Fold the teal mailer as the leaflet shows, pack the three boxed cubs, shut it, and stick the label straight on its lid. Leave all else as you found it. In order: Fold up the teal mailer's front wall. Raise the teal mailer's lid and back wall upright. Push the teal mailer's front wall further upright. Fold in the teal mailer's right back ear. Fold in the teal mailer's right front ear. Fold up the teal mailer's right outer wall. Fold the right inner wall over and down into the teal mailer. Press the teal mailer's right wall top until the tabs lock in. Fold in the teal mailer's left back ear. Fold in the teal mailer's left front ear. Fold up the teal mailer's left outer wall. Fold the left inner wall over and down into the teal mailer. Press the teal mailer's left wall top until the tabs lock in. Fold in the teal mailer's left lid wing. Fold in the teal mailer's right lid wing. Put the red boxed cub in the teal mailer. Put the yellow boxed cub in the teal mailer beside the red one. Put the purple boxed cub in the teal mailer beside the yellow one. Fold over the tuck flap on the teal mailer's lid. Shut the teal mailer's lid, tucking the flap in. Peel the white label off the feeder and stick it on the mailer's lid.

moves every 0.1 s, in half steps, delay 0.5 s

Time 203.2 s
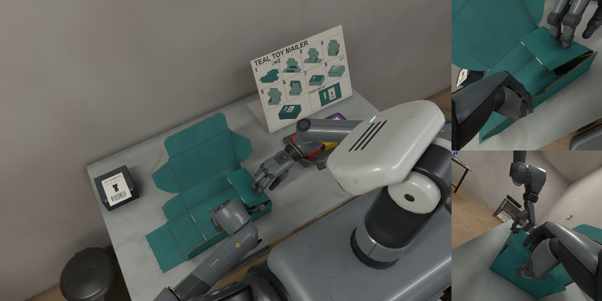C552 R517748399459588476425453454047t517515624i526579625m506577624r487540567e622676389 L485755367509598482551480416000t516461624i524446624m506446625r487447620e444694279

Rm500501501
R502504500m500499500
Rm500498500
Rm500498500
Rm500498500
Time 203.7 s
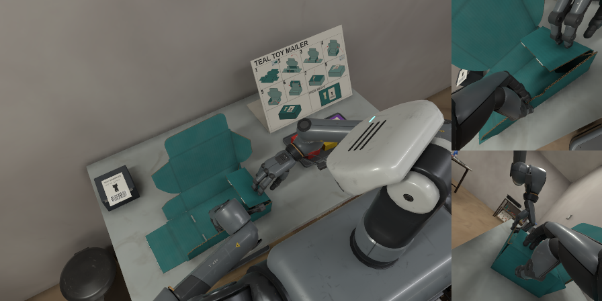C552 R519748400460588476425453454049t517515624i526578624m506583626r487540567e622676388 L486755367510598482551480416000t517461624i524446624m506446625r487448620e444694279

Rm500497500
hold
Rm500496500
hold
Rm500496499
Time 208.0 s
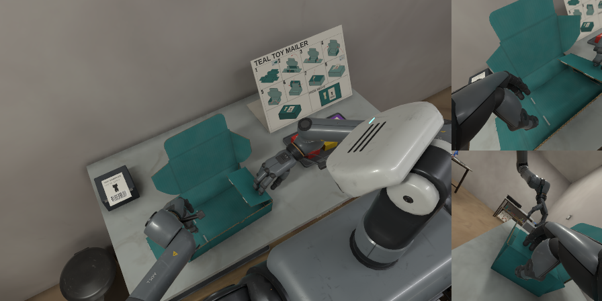C552 R519748400460588476425453453047t517515624i526578624m506578624r487540567e622676389 L455736366532595505537492407050t517486624i527420624m506420625r484420621e431669256

L448502506507504484500e505534505
L457500508509498475500e509548504
L467498516508486461500e512554508
L476498520504476452500
Rm500497499 L482498520501472449500
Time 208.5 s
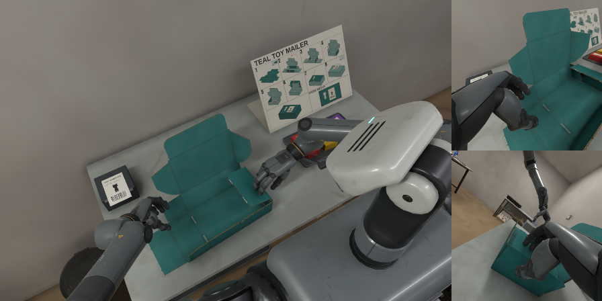C552 R519748400460588476425453453047t517515624i526578624m506578625r487540567e622676388 L434736369550586512527497404050t517486624i527420624m506420625r484420621e425653261

L486500522502470446500
L489500523502470446500
L492500526501472451500
L493498532497478458500
Rm500497500 L496500544491484469500
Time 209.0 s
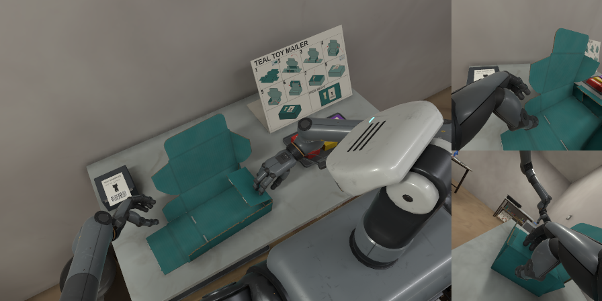C552 R519748400460588476425453453047t517515624i526578624m506578625r487540567e622676388 L427734374575561525539491408050t517486624i527420624m506420625r484420621e428667263

L499500558485492479500
Rm500497501 L501502551487498489500
L502500526
L499500504498500500500
hold
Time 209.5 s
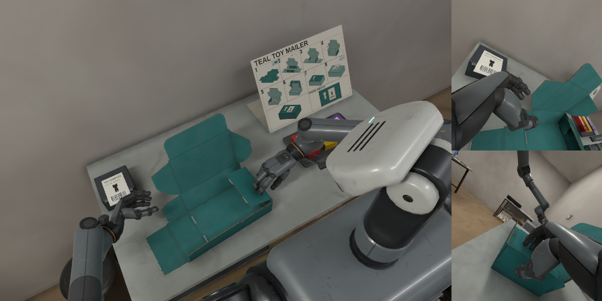C552 R519748400460588476425453453047t517515624i526578624m506578624r487540567e622676388 L425733381586528543551472418050t517486624i527420624m506420625r484420621e431675267

hold
hold
Rm500496499 L527504512e498496500
L554508523e498498502
L563508523502500502500e502502500
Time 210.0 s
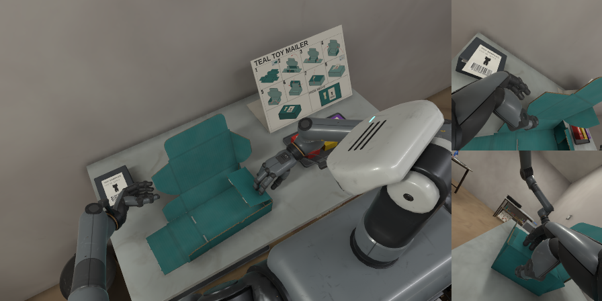C552 R519748400460588476425453453048t517515624i526578624m506579625r487540567e622676388 L425733389587525543550462422050t517486624i527420624m506420625r484420621e430676276

L556504512505500503500e502502491
L544496488510498506500
L535492465514498509500
Rm500496500 L531492456522500514500
L527494457526500517500
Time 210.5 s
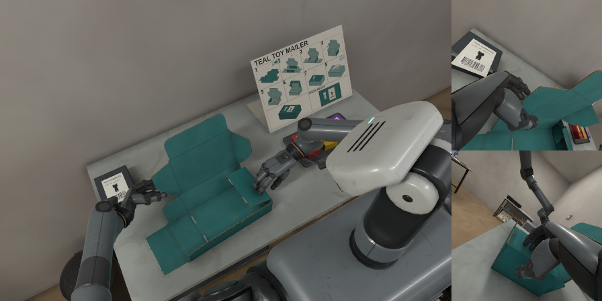C552 R519748400460588476425453453047t517515624i526578624m506578624r487540567e622676388 L432734392587525543550463422050t517486624i527420624m506420625r484420621e430675276

L524498462526500515500
L521502467523500513500r500501500
L520504469521502512500
L518506471519500512500
R500504502 L513504483512500508500
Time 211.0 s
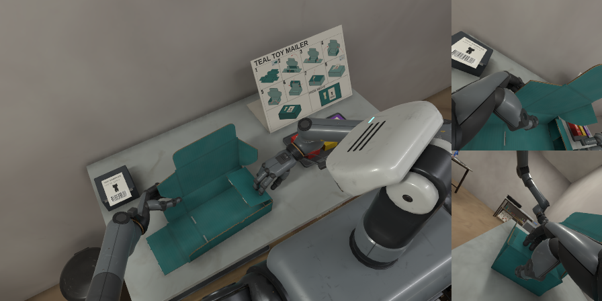C552 R519748400460588476425453453047t517515624i526578624m506578625r487540567e622676389 L444733385583527548553482417050t517486624i527420624m506420625r484419621e434679263

Rm500498500
hold
Rm500499500 Lr500501500
hold
R498504502502498498500
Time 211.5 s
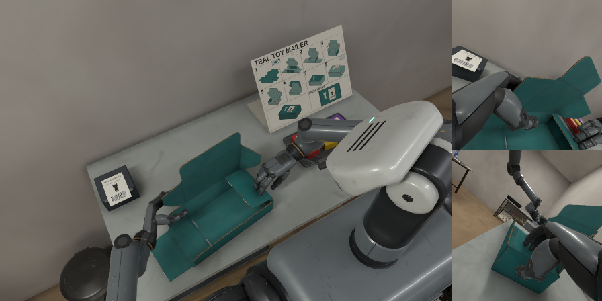C552 R519748400460588476425453453047t517515624i526578624m506577624r487540567e622676389 L449734377580527553554503416050t517486624i527420624m506420625r484419621e444688253

R492508500506490492500m500499500
R485514495509484486500m500500501
R482518492514486478500m500501501 L498502500
R483520489517492476500m500503501
R488520490519496475500m500502501e475472526
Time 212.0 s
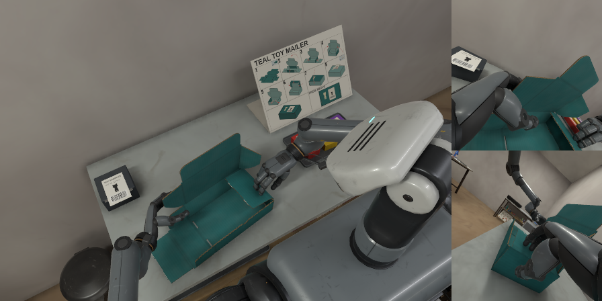C552 R519748400460588475425453453047t517515624i526578624m506577624r487540567e622676389 L449734377581527552554503416050t517486624i527420624m506420625r484420621e444688253

R488520490521500473500 Le496496501
R488518490521500473500
R485516489518500478500
R492510494511500487500
R500504498505500495500
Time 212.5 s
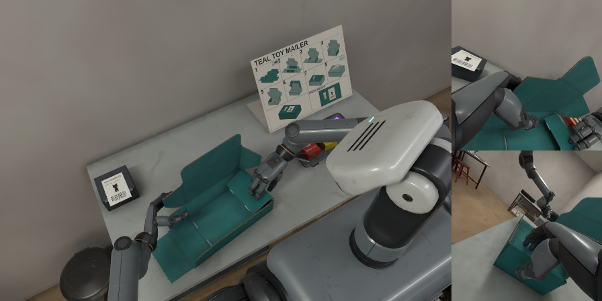C552 R515752398479596484424473441048t517515624i526578624m506579624r487540567e615672395 L448734377581527552554503416050t517486624i527420624m506420625r484420621e444688253

Rm500498500 L502498502
hold
hold
Ri500499501
Rm500498499 L495500497500498500500
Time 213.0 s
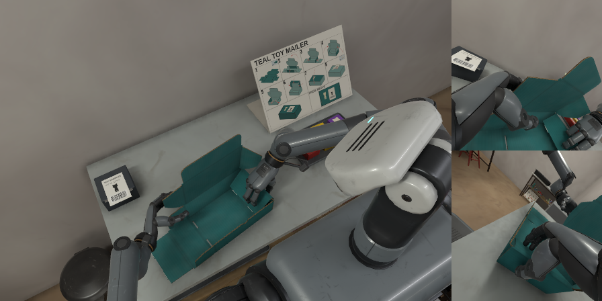C552 R513755396495600496421493439048t517515624i526579624m506580625r487540567e609668398 L448734377581527552554503416050t517486624i527420624m506420625r484420621e443688253

L480498484495490497500
L460494470490484492500e503482467
R498500500i500500499 L443496455492488494500e509488465
L437498447498498500500e506490474
L452500449497512513500
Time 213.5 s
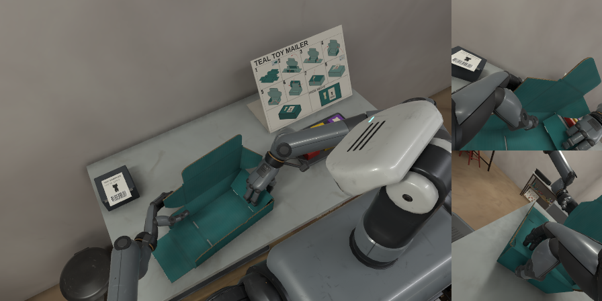C552 R514755396495600496421494439048t517515624i526578625m506579625r487540567e609668398 L448734377580527553554503416050t517486624i527420624m506420625r484420621e443688253

L476498458495524526500r500499500
L502494465492534537500
Rt499500499 L517494467489542543500
L524494468490546545500
Rm500500501 L524494468490546545500
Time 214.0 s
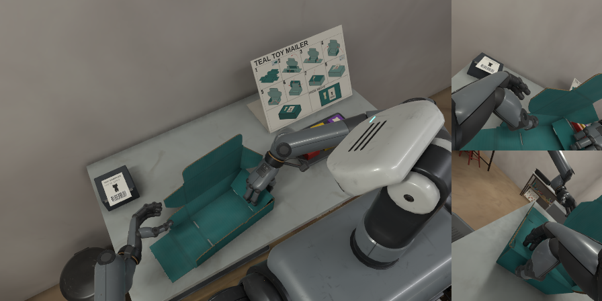C552 R513755396495600496421494439047t517515624i526578624m506578624r487540567e609668398 L436733367577529557559498420050t517486624i527420624m506420625r484420621e444684246

L524494468490544545500
L528494469490544545500e472438504
L534498476494544546500
L539504489500546545500
L549512507505548540500
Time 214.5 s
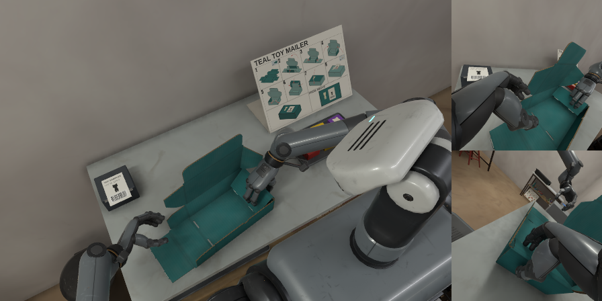C552 R513755396495600496421494439047t517515623i526578624m506578624r487540567e609668398 L438733355573565521521507403050t517486624i527420624m506420625r484420621e436670245

L558518522511548539500
L564522531517548537500
Rm500499499 L567524534518550535500
L565528535518548533500
L559534536515544531500
